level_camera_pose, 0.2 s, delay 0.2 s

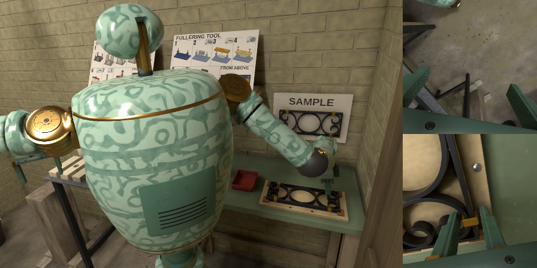R 472 712 882, 15 99 -6, 37 0 93, 29. L -628 481 795, 0 100 0, -93 0 -38, 110. Base. Camera 741, -4 42 91, 100 9 0
R618678471515599494537500593029 L343620449500600500407500462110 B500500500

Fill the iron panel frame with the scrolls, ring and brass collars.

R618677471515599494538500593034
